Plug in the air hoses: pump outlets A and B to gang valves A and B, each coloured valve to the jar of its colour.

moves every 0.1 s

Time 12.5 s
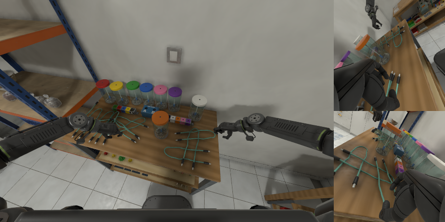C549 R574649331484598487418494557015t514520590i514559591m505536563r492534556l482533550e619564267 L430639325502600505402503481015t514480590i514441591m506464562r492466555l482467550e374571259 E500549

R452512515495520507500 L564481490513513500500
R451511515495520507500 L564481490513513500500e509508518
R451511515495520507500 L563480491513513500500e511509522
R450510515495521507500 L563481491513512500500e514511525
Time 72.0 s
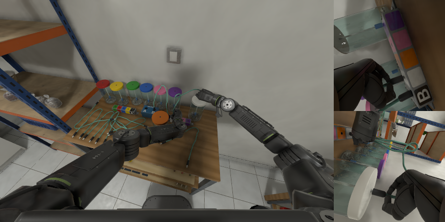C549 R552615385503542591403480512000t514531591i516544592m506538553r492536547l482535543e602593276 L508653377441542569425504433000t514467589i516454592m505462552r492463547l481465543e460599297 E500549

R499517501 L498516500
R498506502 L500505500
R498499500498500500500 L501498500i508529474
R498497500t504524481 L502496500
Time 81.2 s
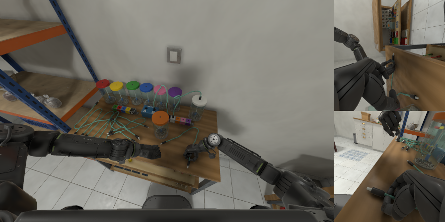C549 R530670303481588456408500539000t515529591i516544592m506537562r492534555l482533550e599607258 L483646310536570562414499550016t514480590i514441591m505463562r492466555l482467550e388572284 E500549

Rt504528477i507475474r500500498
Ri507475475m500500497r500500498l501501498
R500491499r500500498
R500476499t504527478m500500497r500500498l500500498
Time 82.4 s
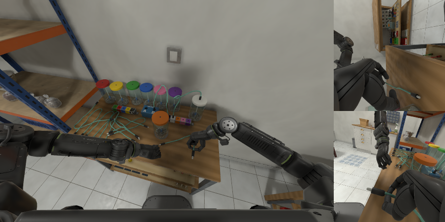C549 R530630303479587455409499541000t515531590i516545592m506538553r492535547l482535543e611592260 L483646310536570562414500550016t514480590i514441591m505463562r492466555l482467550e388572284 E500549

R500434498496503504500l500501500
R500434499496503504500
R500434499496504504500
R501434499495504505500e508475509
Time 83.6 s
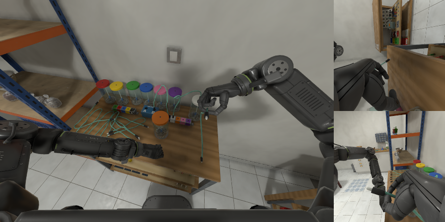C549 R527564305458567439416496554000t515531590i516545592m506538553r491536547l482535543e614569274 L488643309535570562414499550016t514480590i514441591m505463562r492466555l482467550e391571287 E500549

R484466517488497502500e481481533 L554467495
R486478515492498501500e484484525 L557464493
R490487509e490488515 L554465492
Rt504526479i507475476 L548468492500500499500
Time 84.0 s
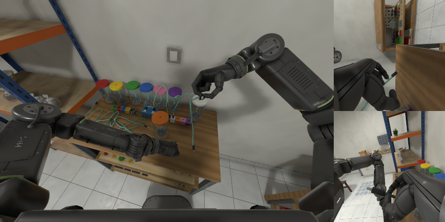C549 R522554310459558430414501551000t515531590i516545592m506538553r491536547l482535543e609563283 L507631307535571561414499551016t514480590i514441591m505463562r492466555l482467550e405567299 E500549

Rt503522484i505477481m500500499r500501499l500500499 L540474494
R499499499t502518488i504480486m500500498 L532482498500500498500
Rt501514492i503484490m500501498 L522489501
Ri503484489m499500500
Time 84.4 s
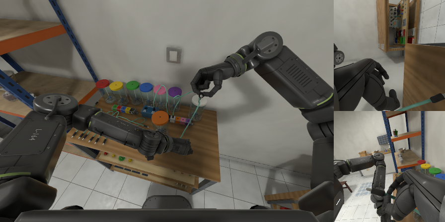C549 R522554311459558430414500551000t515530591i516544592m506538552r491537546l481536542e608562284 L518625306536570561414499551016t514480590i514441591m505463562r492466555l482467550e416565306 E500549

Rt501516491m500500501
hold
Rr500500501l500500501
hold
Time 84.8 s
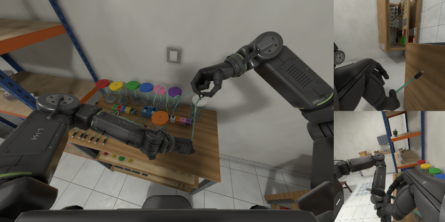C549 R522554311458558430414500551000t515530591i516544592m506538552r491537546l481536542e608562283 L520624307536570561414500551016t514480590i514441591m505463562r492466555l482467550e417565306 E500549

hold
hold
hold
R498499498 L498500499
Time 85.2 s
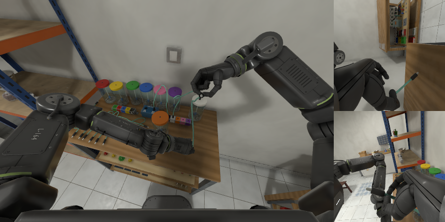C549 R522554311458558430414500551000t515530591i516544592m506538552r491537547l481536543e608562283 L520624307536570561414500551016t514480590i514441591m505463562r492466555l482467550e417565306 E500549

hold
hold
L499499499
hold
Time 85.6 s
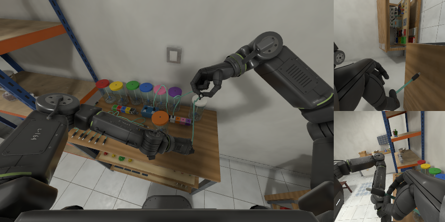C549 R521554311458558430414500551000t515530591i516544592m506538552r491537547l481536543e608562284 L519624307536570561414500551016t514480590i514441591m505463562r492466555l482467550e416565306 E500549

hold
hold
hold
hold
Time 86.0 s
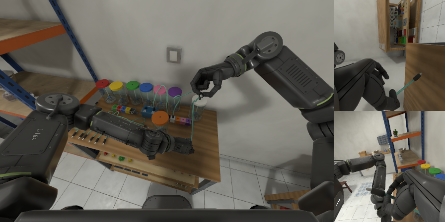C549 R521554311458558430414500551000t515530591i516544592m506538552r491537547l481536543e608562284 L519624307536570561414500551016t514480590i514441591m505463562r492466555l482467550e416565306 E500549

hold
hold
hold
hold
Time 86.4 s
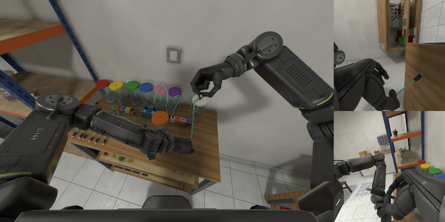C549 R521554311458558430414500551000t515530591i516544592m506538552r491537547l481536543e608562284 L519624307536570561414500551016t514480590i514441591m505463562r492466555l482467550e416565306 E500549

hold
hold
hold
hold
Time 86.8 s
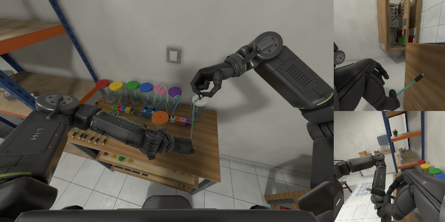C549 R521554311458558430414500551000t515530591i516544592m506538552r491537547l481536543e608562284 L519624307536570561414500551016t514480590i514441591m505463562r492466555l482467550e416565306 E500549

hold
hold
hold
hold
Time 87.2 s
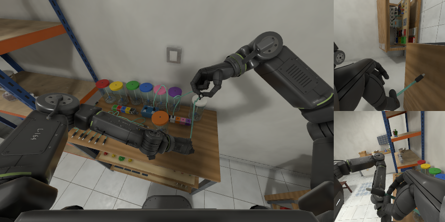C549 R521554311458558430414500551000t515530591i516544592m506538552r491537547l481536543e608562284 L519624307536570561414500551016t514480590i514441591m505463562r492466555l482467550e416565306 E500549

hold
hold
hold
hold
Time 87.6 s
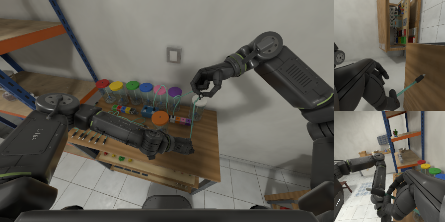C549 R521554311458558430414500551000t515530591i516544592m506538552r491537547l481536543e608562284 L519624307536570561414500551016t514480590i514441591m505463562r492466555l482467550e416565306 E500549

hold
hold
L500504500499501499500
L501509502497504497500
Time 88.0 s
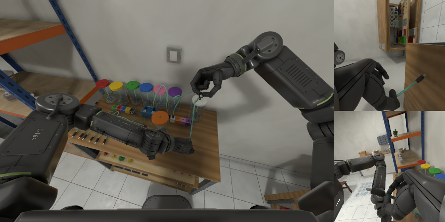C549 R521554311458558430414500551000t515530591i516544592m506538552r491537547l481536543e608562284 L520624307537570561414500551016t514480590i514441591m505463562r492466555l482467550e416565306 E500549

L501515503495506495500
L501519505493508493500
L502521505492510492500
L503522507492510491500
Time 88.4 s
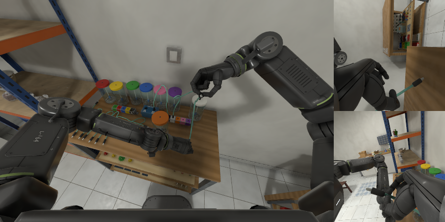C549 R521554311458558430414500551000t515530591i516544592m506538552r491537547l481536543e608562284 L521629308545571554418509557016t514480590i514441591m505463562r492466555l482467550e415569304 E500549

L504522507492509492500
L505520508493508493500
L507517508495507495500
L507514508496505496500
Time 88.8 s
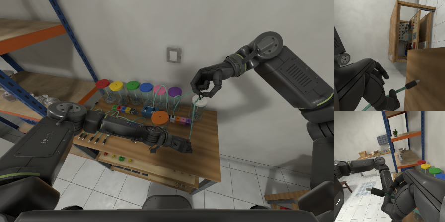C549 R521554311458558430414500551000t515530591i516544592m506538552r491537547l481536543e608562284 L523638311557571541427522565016t514480590i514441591m505463562r492466555l482467550e418573304 E500549

L505509505
hold
hold
hold
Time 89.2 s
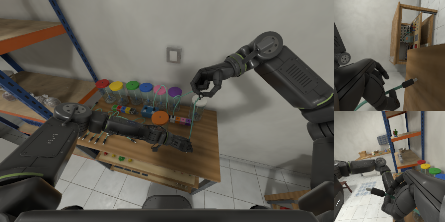C549 R521554311458558430414500551000t515530591i516544592m506538552r491537547l481536543e608562283 L525640312560571537429525566016t514480590i514441591m505463562r492466555l482467550e420574305 E500549

L502510500503499497500t500498500i500502500
L505520502505499495500t501496500i501505500
L508521505
L509514507503499498500t500497500i500505500
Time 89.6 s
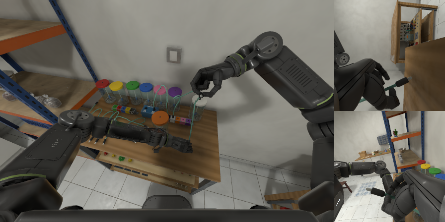C549 R521554311458558430414500551000t515530591i516544592m506538552r491537547l481536543e608562284 L526645313562567540429526566011t515477590i515445591m505463562r492466555l482467550e421582302 E500549

L507506506t500498500i500505500
Lt500498500i500505500
Lt500498500i501505500
Lt500497500i501505500
